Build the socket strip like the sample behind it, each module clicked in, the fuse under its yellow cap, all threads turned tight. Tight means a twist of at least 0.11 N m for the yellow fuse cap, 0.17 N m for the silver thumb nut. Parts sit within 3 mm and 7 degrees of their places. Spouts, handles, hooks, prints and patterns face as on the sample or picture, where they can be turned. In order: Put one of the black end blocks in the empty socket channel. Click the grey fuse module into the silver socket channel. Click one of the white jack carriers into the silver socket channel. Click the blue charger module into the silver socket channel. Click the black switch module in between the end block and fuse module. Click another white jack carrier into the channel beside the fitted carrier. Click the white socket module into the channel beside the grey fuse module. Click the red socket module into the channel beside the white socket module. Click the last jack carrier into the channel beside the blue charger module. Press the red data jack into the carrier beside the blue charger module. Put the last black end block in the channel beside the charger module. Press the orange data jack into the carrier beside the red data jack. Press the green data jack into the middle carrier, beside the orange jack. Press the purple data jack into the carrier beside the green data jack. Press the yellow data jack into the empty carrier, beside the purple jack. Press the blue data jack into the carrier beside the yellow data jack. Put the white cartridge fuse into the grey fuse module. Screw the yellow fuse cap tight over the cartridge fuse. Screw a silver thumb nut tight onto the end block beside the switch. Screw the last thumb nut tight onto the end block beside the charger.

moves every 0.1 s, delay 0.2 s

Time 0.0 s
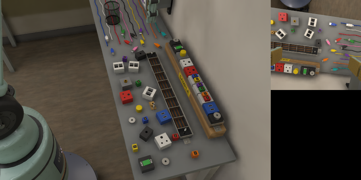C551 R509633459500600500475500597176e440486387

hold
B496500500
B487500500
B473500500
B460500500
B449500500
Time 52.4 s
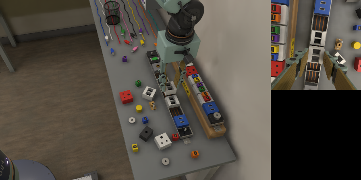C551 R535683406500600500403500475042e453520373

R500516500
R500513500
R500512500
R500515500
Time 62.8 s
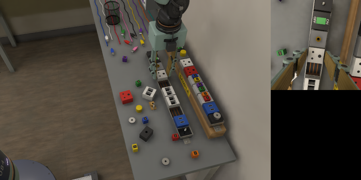C551 R529691429500600500597500525053e453526388

R499494500
R497487498
R487486491500499500500
R476492482
R464497473500498500500
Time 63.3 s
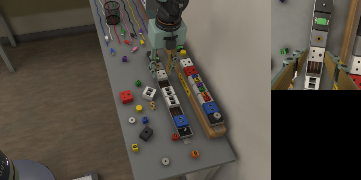C551 R528687429500600500597500525053e452525387

R456499467500497500500
R452501464500496501500
R452502464499497501500
R454502466499497502500
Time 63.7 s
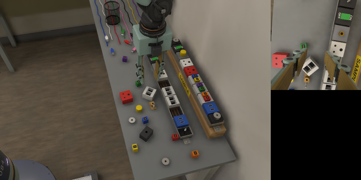C551 R513686417501600501596498529053e444515381

R457502469499497502500
R469502477
R482502487498499502500
R493501495
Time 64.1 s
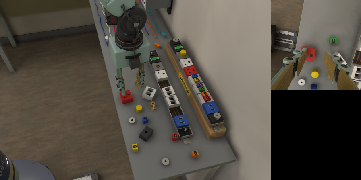C551 R495687404502600502594498533053e434506374

hold
hold
hold
R500502499
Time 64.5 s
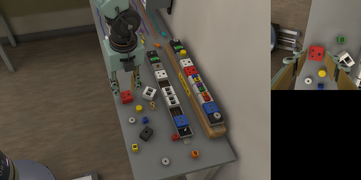C551 R492688402501600500594499533053e432504373

R500505499
R500509500
R500512500
R500511500
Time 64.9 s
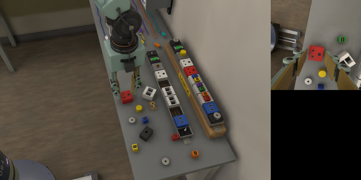C551 R492689401500600500594500533053e433505373

R500507500
R500502500
hold
R500500500500500500480
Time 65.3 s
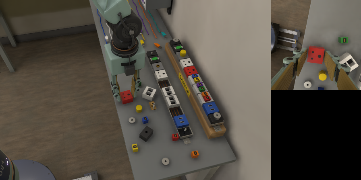C551 R492693402500600500594500533053e436507374

hold
hold
hold
hold
hold
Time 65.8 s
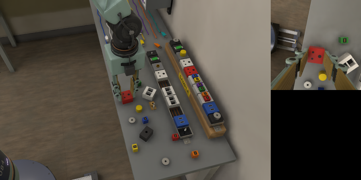C551 R492693402500600500594500533043e436507374

hold
hold
R502494501
R506487502
R518477507500501500500
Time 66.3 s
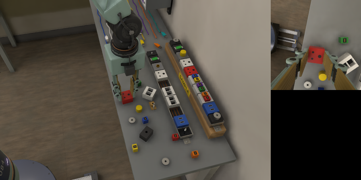C551 R492693402500600500594500533042e436507374

R531473512500502500500
R542479517500503501500
R548490519500503500500
R551498520500503499500
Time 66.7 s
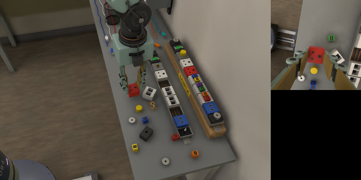C551 R499684404500600500595500532042e434506373

R550500520501503498500
R548502520501503498500
R544503518501502498500
R532504513501502498500
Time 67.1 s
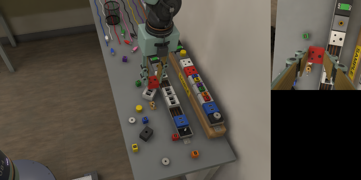C551 R521681413498600499596502527042e444514377

R519505507
R508503504
hold
hold
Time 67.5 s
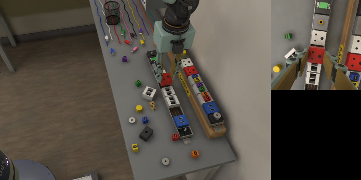C551 R532683418499600500597501525042e452522380

hold
hold
R499501499
R499504499
R500508500
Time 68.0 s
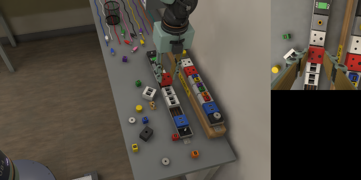C551 R532683418500600500597500525042e452521380

R500513500
R500517500
R500517500500500499500
R500513500
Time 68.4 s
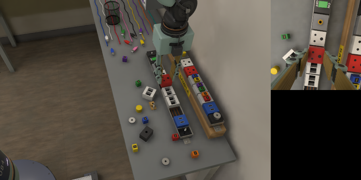C551 R532686418500600500597500525042e453523380

R500513500
R500516500
R500515500
R500517500
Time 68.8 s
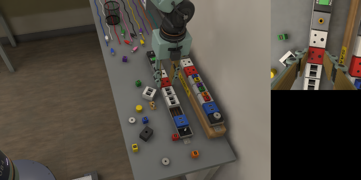C551 R532691418501600500597499525043e455525381

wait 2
R500513500
R500509500
R500504500
R500500500
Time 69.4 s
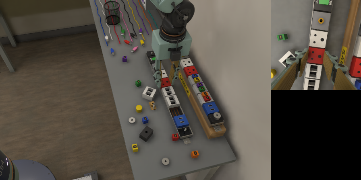C551 R532691418500600500597500525042e455525382

R500499500
hold
hold
R500499500500500500510
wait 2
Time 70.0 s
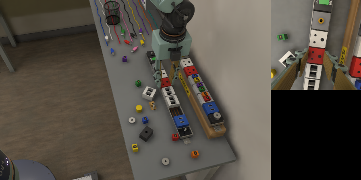C551 R532691418500600500597500525042e455525382

hold
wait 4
R500495500
R499489499500502500500
R493487495500508500500
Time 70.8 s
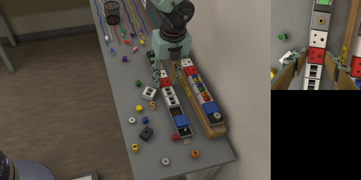C551 R532691418500600500597500525053e455525381

R486490490500516501500
R478495485500525501500
R474498482500532500500
R472500481500534500500
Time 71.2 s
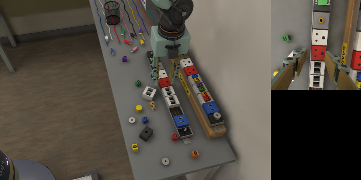C551 R529687416500600500599500514053e451521379

R474502482500531501500
R482503487500522501500
R490504492499512501500
R496503497499505501500
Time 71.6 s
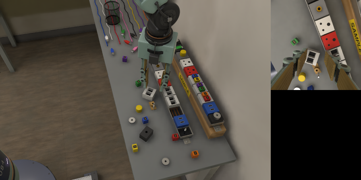C551 R519686408501600501595499469053e446514375

hold
hold
hold
R500502500
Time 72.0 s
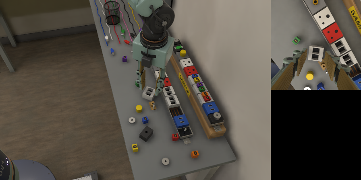C551 R516688406501600500591499458053e445514375

R500505500
R500509499
R500512499
R500511500
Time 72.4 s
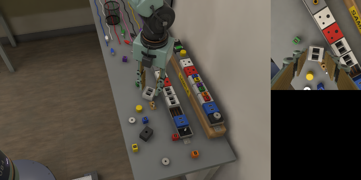C551 R516688406500600500591500458053e445514375

R500507500
hold
R500500500
R500500500500500500480
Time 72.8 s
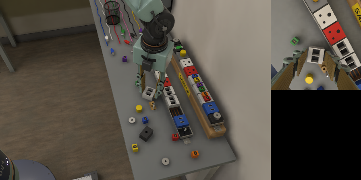C551 R516692406500600500591500458053e448516376

hold
R500500500
hold
hold
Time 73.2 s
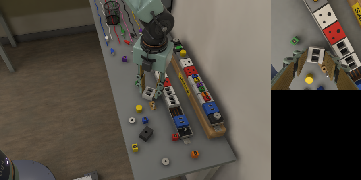C551 R516693406500600500591500458046e448516376

hold
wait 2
R500493500
R503485497500498500500
R512474489500491500500
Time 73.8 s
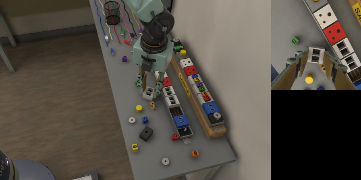C551 R516693406500600500591500458042e448516376

R522470479500483501500
R533477469500474501500
R541490463500469500500
R544501461500468500500
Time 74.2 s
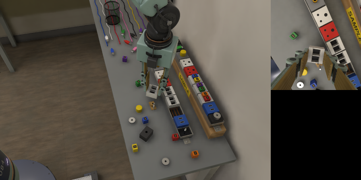C551 R520684402500600500595500470042e445513371

R540503464499470499500
R529506474499478498500
R517507485499487498500
R507506493
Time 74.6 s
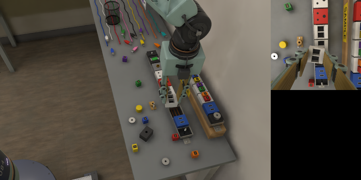C551 R537681387498600501599502514042e454518362

R502503498
R500500500499500499500
hold
hold
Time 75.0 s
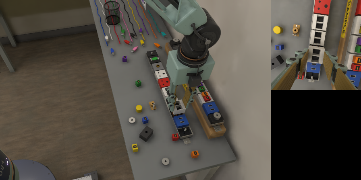C551 R542683383499600501597501525042e457520360

hold
R499501500
R499504500500499500500
R500508500
R501514500
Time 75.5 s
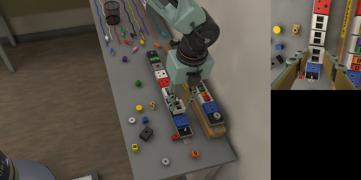C551 R541683383500600500597500525042e457519360

R500517500
R500516500
R500513500
R501515500
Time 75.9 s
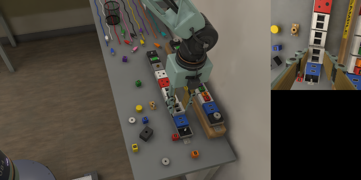C551 R541688383500600500597500526042e459522361

R500516500
R500514500
R500516500
R500517500
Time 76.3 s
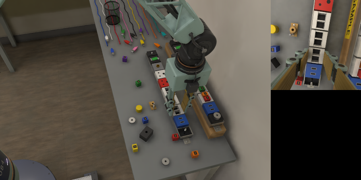C551 R541691383500600500597500526042e461524362

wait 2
R500512500
R500508500
R500504500
R500500500
R500499500
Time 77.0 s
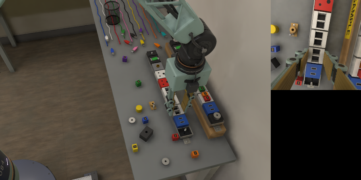C551 R541691383500600500597500526042e461524361

hold
hold
R500499500500500499510
hold
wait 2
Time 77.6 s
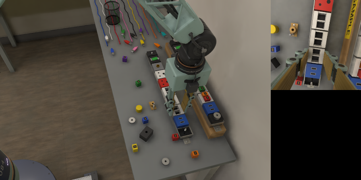C551 R541691383500600500597500526042e460523361

hold
hold
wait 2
R500494500
R500488500
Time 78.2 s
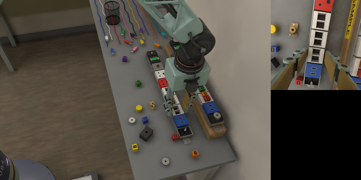C551 R541691383501600500597500526053e460523361

R500487497500495500500
R499492492500488501473
R497496485500477501500
R496498480500468500500
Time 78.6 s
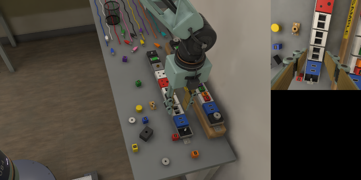C551 R541687382501600500595499530053e458521361

R495500477500464500500
R495500476500463500500
R495500476499462501500
R495500476499462500500
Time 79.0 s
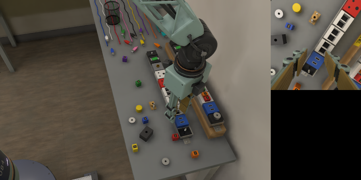C551 R540686374501600500572499569051e457519356

R496500476499462500500
R495500476499463500500
R495502478499464500500
R496504479499467500500
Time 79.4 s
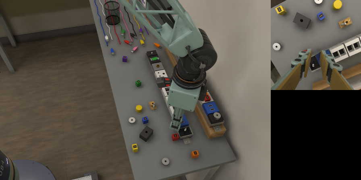C551 R538686364501600501526499597026e456517350

R497505485499476501500
R498506491499486501500
R499504497499494500500
hold
